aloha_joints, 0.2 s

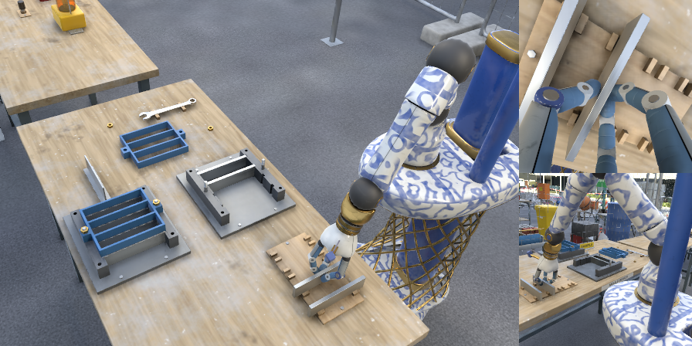R joints -50 36 -18 115 10 12 107, 482 258 42, 33 7 -94, 19 -98 0, 5, tips 0 -14 147, 5 6 144, -7 6 144. Torso joints 575. Base. Camera 935 849 1031, -30 -67 -68, -93 36 5
[-0.873, 0.629, -0.311, 2.013, 0.173, 0.211, 1.862, 0.03, 0.000, -0.014, 0.147, 0.005, 0.006, 0.144, -0.007, 0.006, 0.144, 0.575, 0.000, 0.000, 0.000]

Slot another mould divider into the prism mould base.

[-0.823, 0.558, -0.312, 2.041, 0.158, 0.243, 1.815, 0.00, 0.000, 0.005, 0.135, -0.007, -0.008, 0.134, 0.005, -0.006, 0.134, 0.575, 0.000, 0.000, 0.000]
